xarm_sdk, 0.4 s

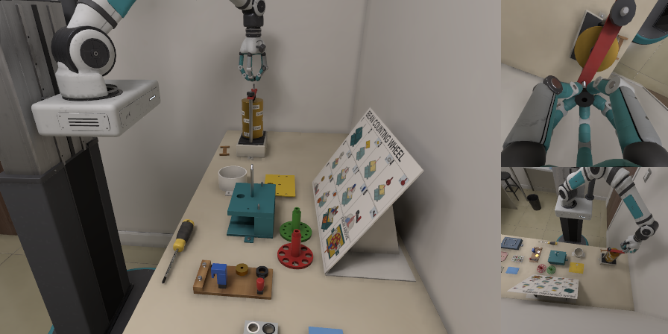R 452 496 287, 0 0 -100, -85 53 0, 23, tips 0 -19 145, 18 -6 145, 11 15 145, -12 16 145, -18 -5 145. Base. Camera 524 -811 525, -6 90 -44, 100 6 -1
arm.set_servo_cartesian([452.3, 496.3, 287.3, 179.9, 0.0, -122.3])
arm.set_gripper_position(122)
arm.move_thumb(0.0, -18.8, 145.0)
arm.move_index(18.2, -6.0, 144.9)
arm.move_middle(11.0, 15.4, 145.3)
arm.move_ring(-11.8, 16.5, 145.1)
arm.move_little(-18.2, -5.4, 144.8)
base.move(0.0, 0.0, 0.0)

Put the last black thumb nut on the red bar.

arm.set_servo_cartesian([453.0, 496.4, 275.5, 179.8, -0.2, -112.6])
arm.set_gripper_position(42)
arm.move_thumb(0.0, -1.9, 135.0)
arm.move_index(-0.9, 3.7, 132.7)
arm.move_middle(-4.0, -6.1, 128.8)
arm.move_ring(3.3, -2.5, 130.2)
arm.move_little(3.7, -0.4, 130.8)
